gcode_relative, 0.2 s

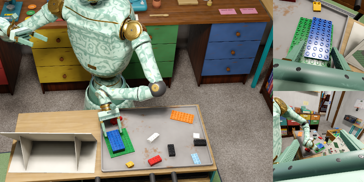R 416 -114 475, -7 99 -11, 91 11 39, 110. L 436 301 50, 51 56 -65, 72 -69 -2, 71. Base. Camera 1378 903 1490, -63 -31 -71, -47 88 2

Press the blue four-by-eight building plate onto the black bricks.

T2 G91 G1 X0.0 Y0.0 Z0.0 A0.0 B0.0 C0.0 S75.2
